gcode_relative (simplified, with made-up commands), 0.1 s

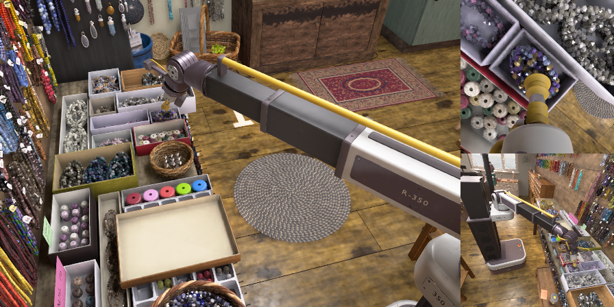R 430 -806 66, 20 -43 -88, -70 -69 18, 40. Camera 643 106 749, -30 -66 -69, -91 42 0

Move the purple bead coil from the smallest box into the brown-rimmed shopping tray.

G91 G1 X0.6 Y-0.6 Z-1.8 A2.7 B1.1 C0.0 S40.0
